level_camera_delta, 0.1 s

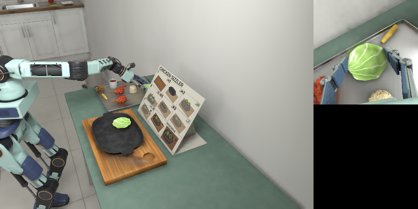R -75 776 1470, 77 63 11, 14 0 -99, 88. Base. Camera 807, 0 53 85, 100 1 0

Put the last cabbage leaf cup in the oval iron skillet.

R499490498500500500497 B500500500
